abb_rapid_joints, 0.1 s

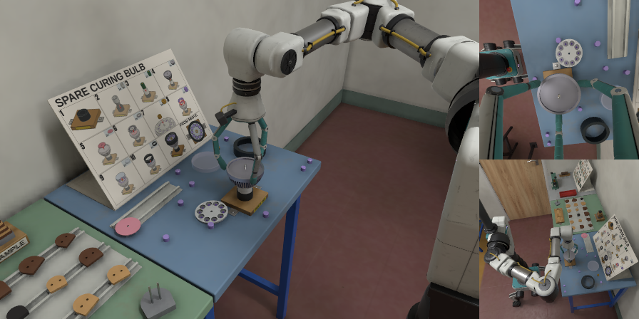R joints 103 42 -95 126 95 -87 120, 495 -98 103, 0 0 -100, 80 -60 0, 87, tips 0 -50 199, 44 25 199, -43 24 199. Torso joints 284. Base. Camera 100 528 644, 45 -69 -57, -83 -55 0
MoveAbsJ [103.2,42.1,-94.7,125.9,94.7,-87.2,120.1], vmax, fine, tool0;
g_MoveTo 87.3;
Set_thumb [0.0,-50.0,199.0];
Set_index [43.5,25.4,199.4];
Set_middle [-43.4,24.5,199.4];
Set_torso [283.5];
Set_base [0.0,0.0,0.0];

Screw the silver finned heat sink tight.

MoveAbsJ [103.9,42.0,-95.4,125.9,95.0,-86.7,154.1], vmax, fine, tool0;
g_MoveTo 72.7;
Set_thumb [0.0,-47.0,199.0];
Set_index [39.5,23.4,198.9];
Set_middle [-39.9,21.5,198.9];
Set_base [-0.1,0.0,0.0];
